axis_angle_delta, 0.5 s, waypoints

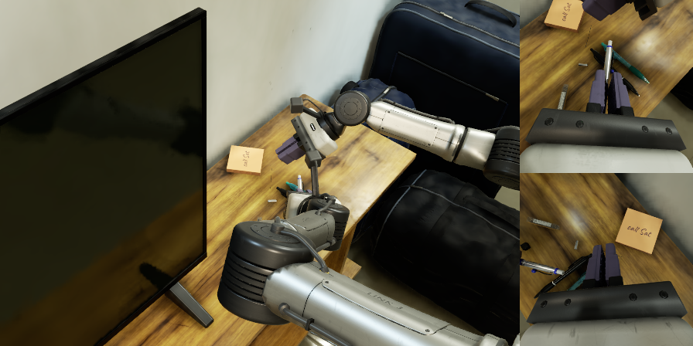R 661 -197 76, 46 62 -64, 86 -50 14, 4. L 558 -120 76, 58 -57 -58, -76 -64 -14, 9. Camera 196 563 958, 39 -56 -73, -78 -62 7

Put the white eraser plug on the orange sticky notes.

right position: 5.7 0.9 -1.5; rotation: 0.07 0.27 -0.96 22.4; gripper: 0.0
left position: 0.9 0.1 -1.0; rotation: -0.07 0.18 0.98 22.4; gripper: 0.6
